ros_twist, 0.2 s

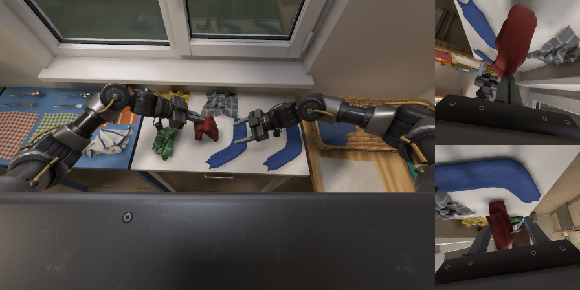R 471 -81 908, 1 78 -63, -99 -6 -9, 70. L 501 66 969, 12 -81 -58, 99 15 0, 3. Base. Head 0 64. Camera 112 0 1538, 43 0 -90, 0 -100 0

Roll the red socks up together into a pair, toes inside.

right_twist: {linear: {x: 0.056, y: 0.059, z: -0.063}, angular: {x: -0.49, y: 0.16, z: -0.20}}
right_gripper: {position: 0.067}
left_twist: {linear: {x: 0.001, y: 0.046, z: -0.033}, angular: {x: 0.00, y: 0.00, z: 0.00}}
left_gripper: {position: 0.004}
cmd_vel: {linear: {x: 0.000, y: 0.000}, angular: {z: 0.00}}
head: {pan: 0.00, tilt: 0.00}
